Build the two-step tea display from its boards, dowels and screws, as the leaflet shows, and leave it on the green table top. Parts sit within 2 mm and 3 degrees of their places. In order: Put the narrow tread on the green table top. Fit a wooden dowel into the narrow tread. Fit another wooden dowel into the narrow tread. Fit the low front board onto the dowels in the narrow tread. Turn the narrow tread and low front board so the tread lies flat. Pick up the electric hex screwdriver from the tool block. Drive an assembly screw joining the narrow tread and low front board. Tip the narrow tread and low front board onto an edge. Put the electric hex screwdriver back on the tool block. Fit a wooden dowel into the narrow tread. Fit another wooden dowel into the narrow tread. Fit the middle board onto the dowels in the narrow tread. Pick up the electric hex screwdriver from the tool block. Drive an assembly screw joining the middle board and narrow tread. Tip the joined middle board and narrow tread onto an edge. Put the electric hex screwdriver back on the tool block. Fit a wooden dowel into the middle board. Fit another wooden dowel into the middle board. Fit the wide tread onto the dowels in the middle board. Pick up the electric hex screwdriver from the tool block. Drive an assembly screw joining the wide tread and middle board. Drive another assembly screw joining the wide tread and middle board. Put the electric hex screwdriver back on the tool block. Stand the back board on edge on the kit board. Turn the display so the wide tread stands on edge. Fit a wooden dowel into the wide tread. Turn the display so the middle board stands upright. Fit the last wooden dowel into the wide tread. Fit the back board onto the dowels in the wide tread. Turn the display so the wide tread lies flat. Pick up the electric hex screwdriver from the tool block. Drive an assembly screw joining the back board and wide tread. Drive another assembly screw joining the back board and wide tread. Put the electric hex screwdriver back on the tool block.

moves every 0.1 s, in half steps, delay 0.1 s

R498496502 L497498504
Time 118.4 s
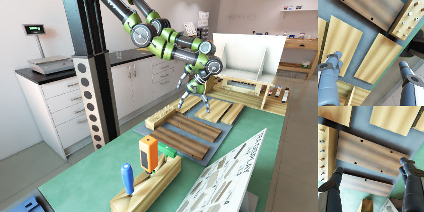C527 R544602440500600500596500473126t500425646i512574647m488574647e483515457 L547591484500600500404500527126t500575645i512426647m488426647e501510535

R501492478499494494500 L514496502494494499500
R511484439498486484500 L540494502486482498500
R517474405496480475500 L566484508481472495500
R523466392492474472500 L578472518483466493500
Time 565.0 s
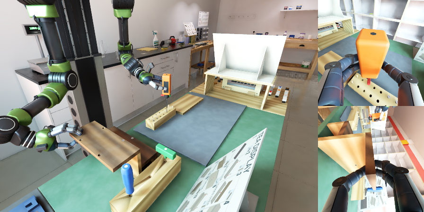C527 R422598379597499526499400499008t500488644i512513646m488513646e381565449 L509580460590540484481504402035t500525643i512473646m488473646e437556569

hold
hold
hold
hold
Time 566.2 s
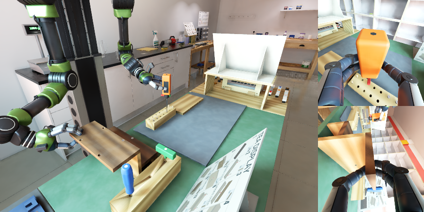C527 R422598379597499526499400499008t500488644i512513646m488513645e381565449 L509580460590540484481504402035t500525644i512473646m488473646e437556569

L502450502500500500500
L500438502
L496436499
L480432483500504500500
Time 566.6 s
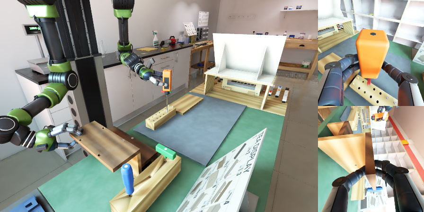C527 R422598379597499526500400499008t500488644i512513646m488513645e381565449 L509573460590540484481504402035t500525644i512473646m488474646e437556568

L461430462500508500500
L440428440500514500500
L428430426500518500500t500462482i500537483
L421436419500520500500
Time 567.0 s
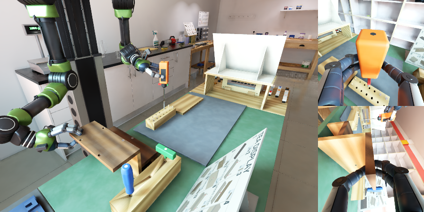C527 R422598379597499526500400499008t500488644i512513646m488513645e381565449 L504561454589541480476504403035t500525644i512473646m488474646e442558564

L420442417498520500500
L416448414498520500500
L416452414500520500500
L414458412500520500500
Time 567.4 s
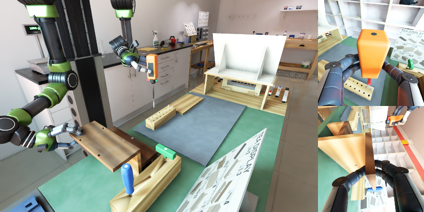C527 R422598379597499526500400499008t500488644i512513646m488513645e381565449 L489550438586540469465504406035t500526644i512474646m488474646e449563551

L414462412500522500500
L413466410500522500500
L413470410500522500500
L411474409500522500500
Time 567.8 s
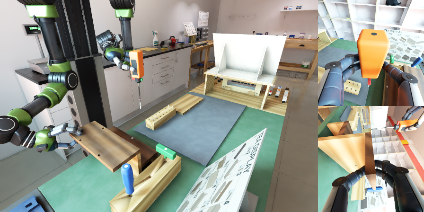C527 R422598379597499526500400499008t500488644i512513646m488513645e381565449 L472543419581540457452504413035t500526644i512474646m488474646e448565529

L411480409500522502500
L411486409500524502500
L411494409498524500500
L413504410498524500500
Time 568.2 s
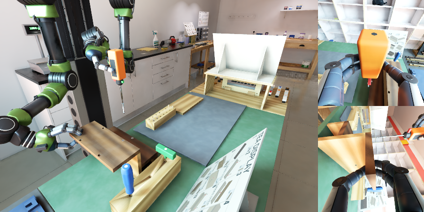C527 R422598379597499526499400499008t500488644i512513646m488513645e381565449 L456540402574540447440504420035t500526644i512474646m488474646e444563514

L418512417500522500500
L444510443
L471506475500508502500
hold
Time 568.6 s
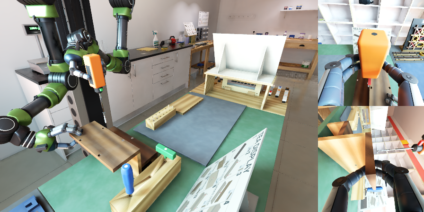C527 R422598379597499526499400499008t500488644i512513646m488513645e381565449 L442541388568540439432505427035t500526644i512474646m488475646e440561506

hold
hold
hold
hold
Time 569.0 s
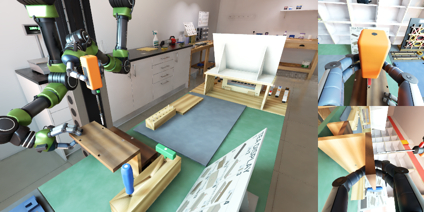C527 R422598379597499526499400499008t500488644i512513646m488513645e381565449 L442542388567541438431504428035t500526644i512474646m488475646e441561506

hold
hold
L499496506
hold
Rt500536475i500466479m500467480
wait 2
L501508504498500500500
L501518504496500501500
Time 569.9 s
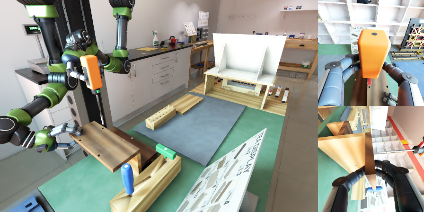C527 R422598379597499526499400499008t500488644i512513646m488513645e381565449 L442542388567540438431504428035t500526644i512474646m488475646e441562506

L501522504
L501518504
L499514504
L499512504
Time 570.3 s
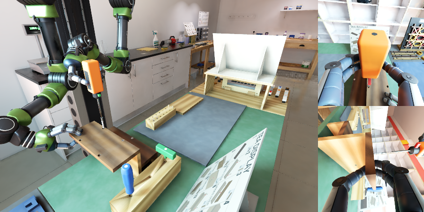C527 R422598379597499526500400499008t500488644i512513646m488513645e381565449 L443546388567540437431502428035t500526644i512474646m488475646e441562509

L499508504
hold
hold
hold
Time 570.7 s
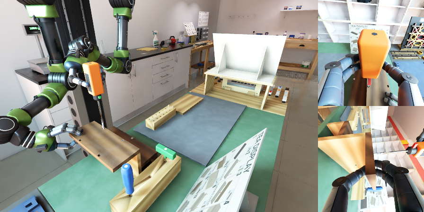C527 R422598379597499526500400499008t500488644i512513646m488513645e381565449 L443547388567540437431502428035t500526644i512474646m488475646e442562509

L499508504
L499518504
L499520504
L499512504
L499508504
